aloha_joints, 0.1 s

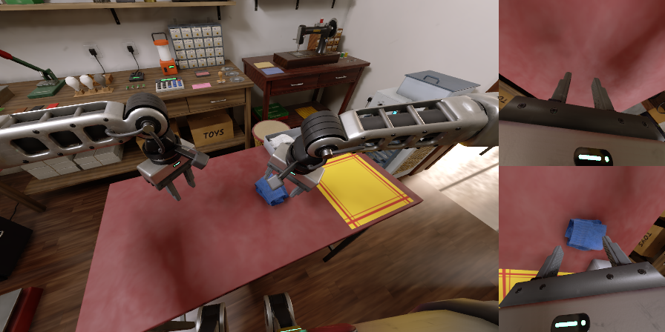R joints 93 49 -103 129 -110 70 -56, 383 -130 92, 26 14 -96, 61 75 27, 74. L joints 85 40 -90 113 -94 89 -58, 391 126 102, -1 0 -100, -75 66 0, 39. Torso joints 383. Base. Camera 119 -10 456, 68 -9 -73, -13 -99 0
[1.488, 0.692, -1.562, 1.972, -1.639, 1.554, -1.009, 0.35, 1.619, 0.856, -1.802, 2.245, -1.915, 1.224, -0.986, 0.67, 0.383, 0.000, 0.000, 0.000]

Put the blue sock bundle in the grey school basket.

[1.488, 0.693, -1.562, 1.973, -1.639, 1.553, -1.010, 0.35, 1.679, 0.786, -1.831, 2.147, -1.782, 1.237, -1.317, 0.72, 0.383, 0.000, 0.000, 0.000]
